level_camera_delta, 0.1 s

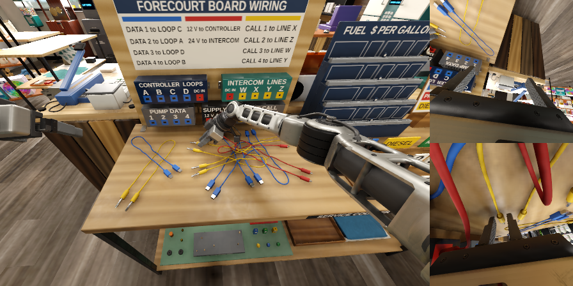R -56 452 494, -64 76 8, -12 0 -99, 24. L -381 230 274, -8 77 64, -99 0 -14, 110. Base. Head -8 43. Camera 470, 0 68 73, 100 0 0

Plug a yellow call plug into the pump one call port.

R499501500500501499476 L500500500 B500500500 E500499
